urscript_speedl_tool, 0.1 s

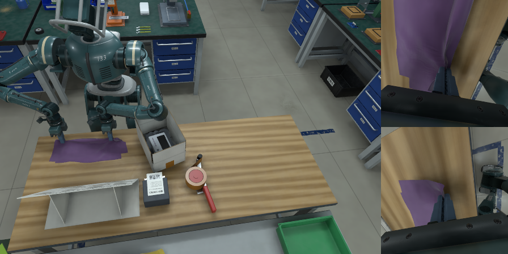R -656 1144 766, 2 97 -24, -13 24 96, 2. L -395 1145 794, 3 97 -25, -12 25 96, 2. Base. Camera 1167, 4 79 61, 100 -5 0

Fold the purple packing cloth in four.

speedl(in_tool([-0.028, 0.009, 0.002, -0.10, -0.02, -0.08]), a=5) # right
rq_move(255) # right
speedl(in_tool([-0.029, 0.027, -0.007, -0.09, 0.00, -0.03]), a=5) # left
rq_move(252) # left
set_base([0.000, 0.000, 0.00])
